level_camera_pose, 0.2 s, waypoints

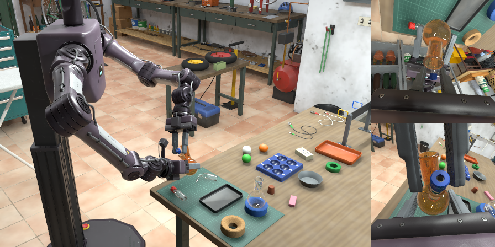R 12 727 1119, 63 40 67, 77 -38 -51, 63. L -23 650 1107, -5 74 -67, 86 -31 -41, 28. Camera 836, 0 44 90, 100 0 0
R503682530563540567577462449063 L494662527495574433586469459028

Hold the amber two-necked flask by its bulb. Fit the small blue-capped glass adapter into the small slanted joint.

R503682530563540567577462449053 L493657529494574433586469459028
